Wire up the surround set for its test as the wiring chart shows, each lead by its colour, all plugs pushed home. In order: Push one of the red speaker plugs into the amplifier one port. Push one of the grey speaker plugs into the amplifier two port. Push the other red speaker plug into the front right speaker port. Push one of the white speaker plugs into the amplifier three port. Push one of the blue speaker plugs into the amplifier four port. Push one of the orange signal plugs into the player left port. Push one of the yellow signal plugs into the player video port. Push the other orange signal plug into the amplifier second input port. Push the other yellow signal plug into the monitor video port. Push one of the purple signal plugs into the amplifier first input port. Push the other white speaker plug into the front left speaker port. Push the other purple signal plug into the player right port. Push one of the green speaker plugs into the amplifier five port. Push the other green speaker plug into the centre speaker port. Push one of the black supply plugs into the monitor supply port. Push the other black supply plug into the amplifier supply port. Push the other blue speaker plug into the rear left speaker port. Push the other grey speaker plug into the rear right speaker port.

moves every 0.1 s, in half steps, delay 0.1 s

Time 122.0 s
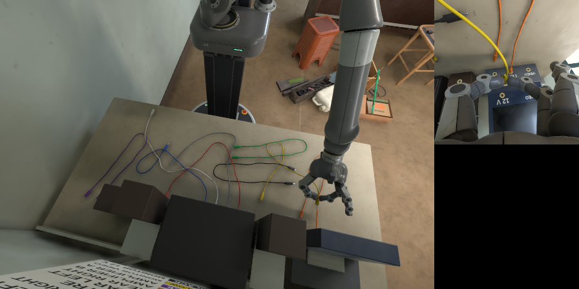C564 R598690281500581441595482475004t500483658i530596676m500510661r470595676e580563388

R582550474t500511494m500483490
R563554470499496498500t500512493m500481488
R535548463t500514492m500479486
R512540460t500515490m500477484
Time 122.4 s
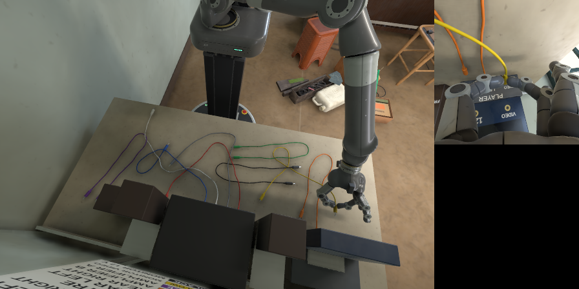C564 R617700275502581441595481477004t500483659i530594676m500510661r470595676e583580384

R495528460499498498500
R492522465
R493512476t500515491
R495506486t500512493i500499500m500482488r500498501
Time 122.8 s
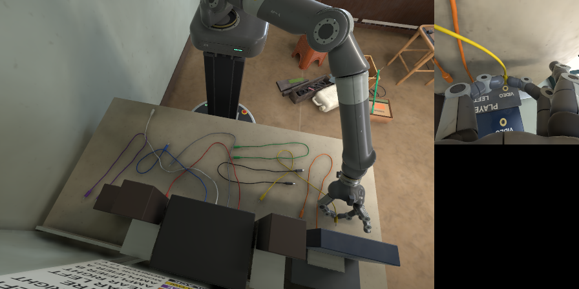C564 R618708267503581441596480478004t500483659i530595676m500510661r470595676e579592377

Rt500508495i500497501m500487492r500497501
Ri500498501m500489493r500498501
Ri500500501
Ri500501500r500501500
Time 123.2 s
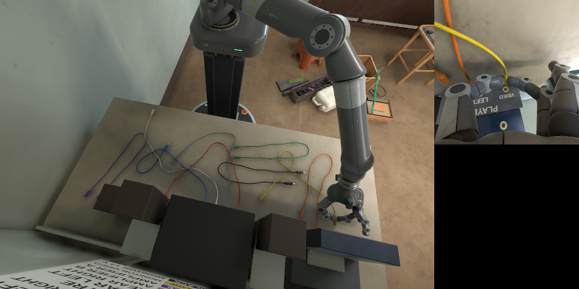C564 R617708265504581441596480479004t500483659i530593677m500510661r470593677e578593376

Ri500508496r500508496
Ri500514493r500514493
Ri500513493r500513493
Ri500513492r500513492
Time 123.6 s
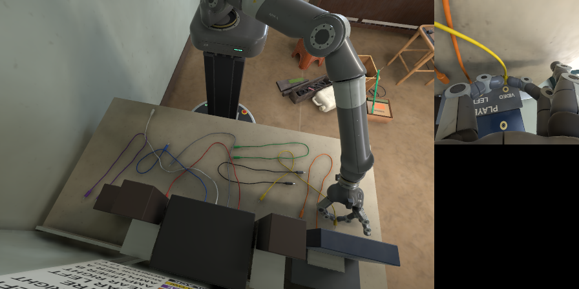C564 R617708265504581441596480479004t500483658i530600674m500510661r470599674e578593376

Ri500513491r500513492
Ri500513491r500513491
Ri500512491r500512491
Ri500510491r500505495
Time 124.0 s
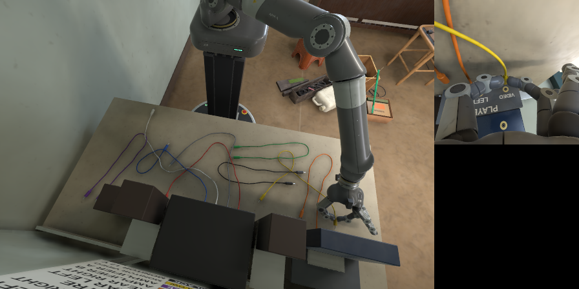C564 R617708265504581441596480479004t500483658i530616664m500510661r470617664e578593376

hold
hold
R499500494
R497500485500498500500
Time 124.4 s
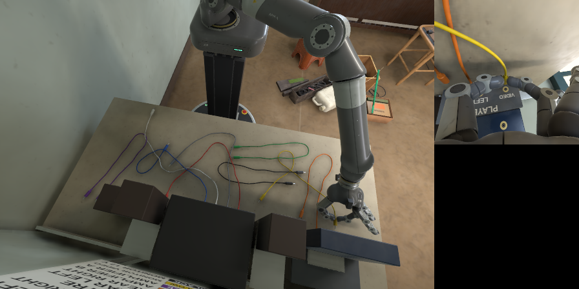C564 R617708265504581441596480479004t500483658i530625656m500510661r470618663e578593376

R494498472
R492496463499498498500
R494498466
R494500472500498500500
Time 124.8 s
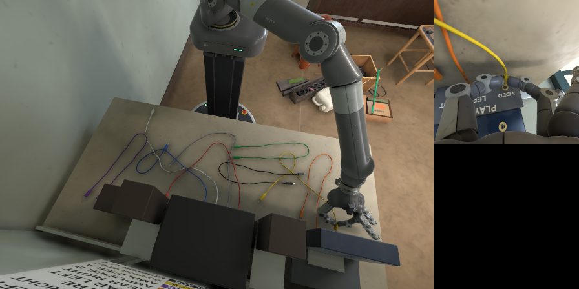C564 R616708260505580441596479480004t500483658i530626655m500510661r470617664e574596372

R496500483
R498498491
R499498498498500500500
hold
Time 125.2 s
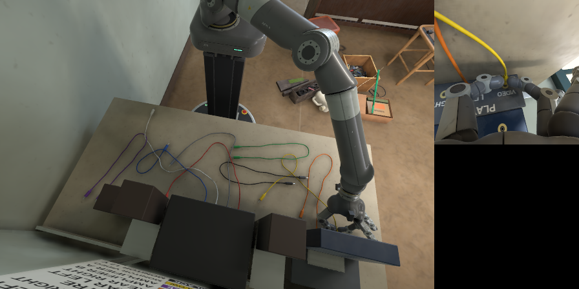C564 R616708256505580441596480481004t500483658i530626655m500510661r470617664e571599369

R500500500
hold
hold
R499500498
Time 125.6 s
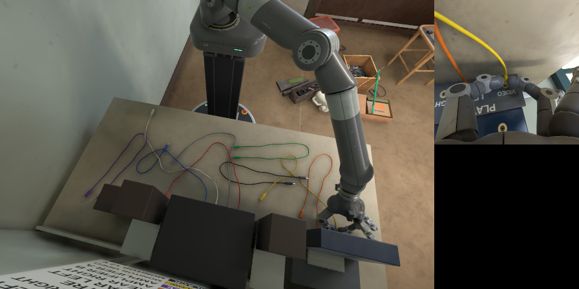C564 R615708255505580440596479481004t500483658i530626655m500510661r470617664e571599370

R497500493
R498500491
R496500489500498500500
R496498489500496500500
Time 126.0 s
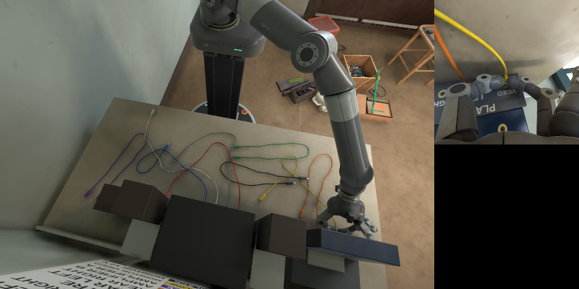C564 R615708254506580440596479481004t500483658i530626655m500510661r470617664e570601369

R496498489500496500500
R497498487498496500500
R496498489
R499498494
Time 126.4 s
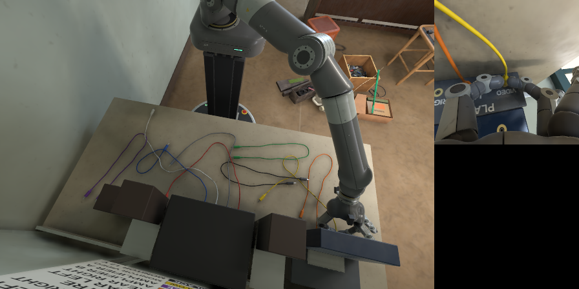C564 R615708252507580440597479484004t500483658i530626655m500511661r470617664e569601367

hold
R499498494
hold
hold
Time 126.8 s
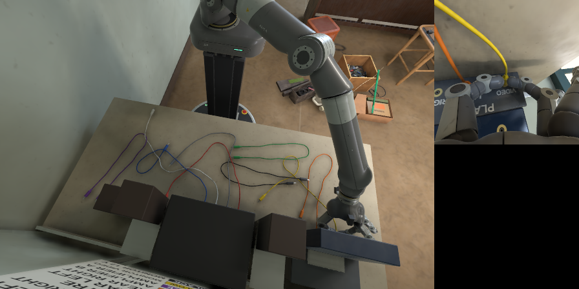C564 R615708252507580440597479484004t500483658i530626655m500511661r470617664e569602367

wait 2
R499500498t500506497i500500501m500492496r500504497
Rt500502499m500497499r500501499
R498502500t500499500i500499500m500501500r500501500
Rt500497500i500500499m500502500r500499500
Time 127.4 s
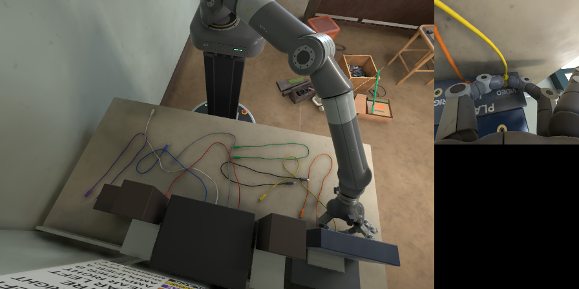C564 R615708252507580440597479484004t500483658i530627655m500511661r470617664e569602367

R500504502494496501500t500496500i500500499m500504500
R501506504489494502500t500495500m500505500
R503508505485492503500t500498500r500501499
R503506505485492503500m500503500r500502499
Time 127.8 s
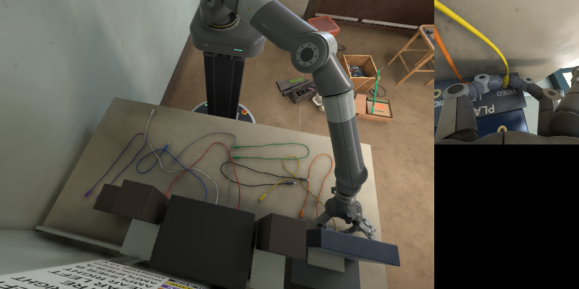C564 R615709252509576436597479488013t500479658i530625656m500515661r470617663e571601369

R501506504487492501500t500501500i500501500m500503500r500504498
R501504504489494502500i500500501m500502500r500505496
Rr500504496
Rt500501500r500503497
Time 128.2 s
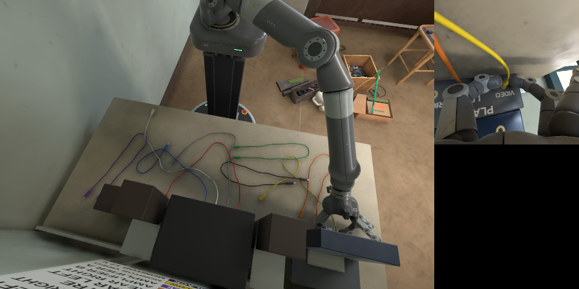C564 R615710253511571430598480495015t500479658i530626656m500518661r470620661e576603374

Rr500505496
Rm500499499
Rt500501499
Rt500501500r500502498
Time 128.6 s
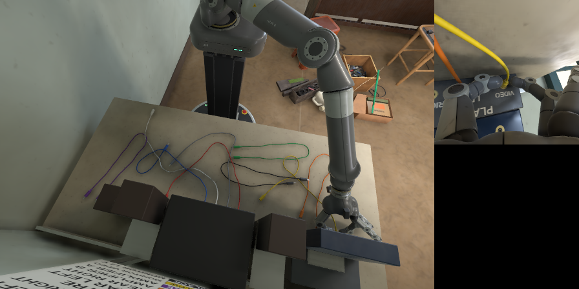C564 R615710253511571430598480495015t500480658i530625657m500518660r470623659e576603375

hold
Rt500504500m500496500r500501499
Rt500505500m500495500
Rt500500499m500495500
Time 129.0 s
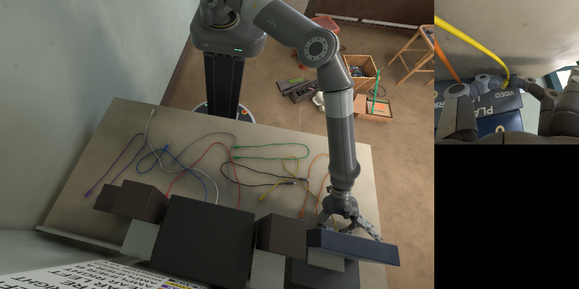C564 R615710253511570430598480495011t500482658i530625657m500516660r470624657e576603375

Rt500498500m500495500
Rt500502499i500499501m500496498r500499500
Rt500509496i500495505m500489493r500495504
Rt500514493i500493506m500482488r500493506
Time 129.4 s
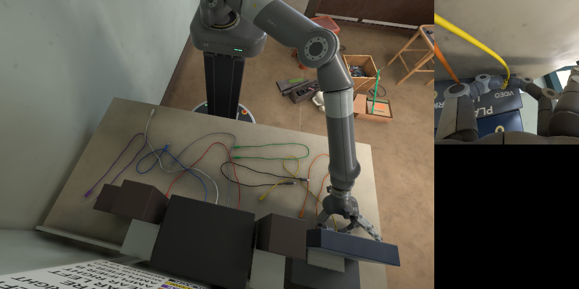C564 R616710253511570430598480495007t500482658i530625657m500512660r470623658e576603375

Rt500515492i500492506m500480487r500492506
Ri500490507r500492506
Ri500493505m500480488r500492506
Rt500514492r500492505
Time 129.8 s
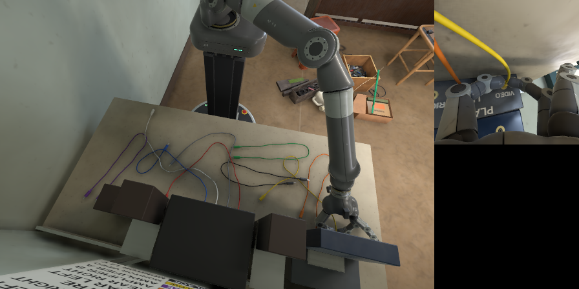C564 R615710253511570430598480495003t500484658i530610669m500511659r470614665e576603375

Ri500501500r500492505
Rr500492505
Rt500515491m500479487r500492505
Ri500499500r500492505
